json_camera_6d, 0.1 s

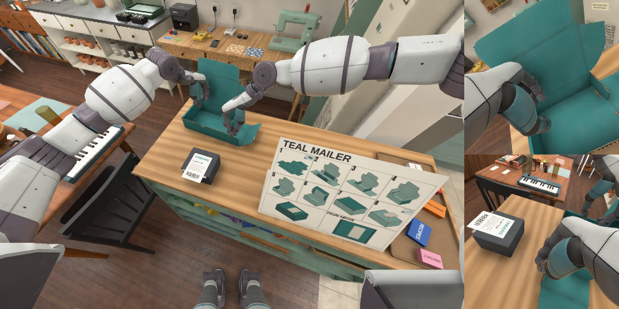R 6 -92 703, 1 81 59, -92 -22 32, 0, tips 19 54 151, 29 64 154, 5 60 152. L -142 -253 801, 9 59 80, -43 75 -50, 37, tips 21 -29 153, 30 -87 154, 6 -86 155. Base. Head 0 56. Camera 647, 0 -56 -83
{"right": {"position": [0.006, -0.092, 0.703], "rotation": [-0.386, 0.546, -0.744, -0.923, -0.216, 0.320], "gripper": 0.000, "thumb": [0.019, 0.054, 0.151], "index": [0.029, 0.064, 0.154], "middle": [0.005, 0.060, 0.152]}, "left": {"position": [-0.142, -0.253, 0.801], "rotation": [0.896, 0.299, -0.329, -0.434, 0.746, -0.505], "gripper": 0.037, "thumb": [0.021, -0.029, 0.153], "index": [0.030, -0.087, 0.154], "middle": [0.006, -0.086, 0.155]}, "base": [0.000, 0.000, 0.000], "head": [0.000, 0.978]}

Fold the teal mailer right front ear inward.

{"right": {"position": [0.001, -0.076, 0.706], "rotation": [-0.359, 0.555, -0.750, -0.933, -0.193, 0.304], "gripper": 0.000, "thumb": [0.026, 0.083, 0.138], "index": [0.029, 0.042, 0.144], "middle": [0.007, 0.054, 0.149]}, "left": {"position": [-0.156, -0.232, 0.813], "rotation": [0.908, 0.259, -0.330, -0.403, 0.759, -0.512], "gripper": 0.037, "thumb": [0.021, -0.029, 0.153], "index": [0.030, -0.087, 0.154], "middle": [0.006, -0.087, 0.154]}, "base": [0.000, 0.000, 0.000], "head": [0.000, 0.976]}
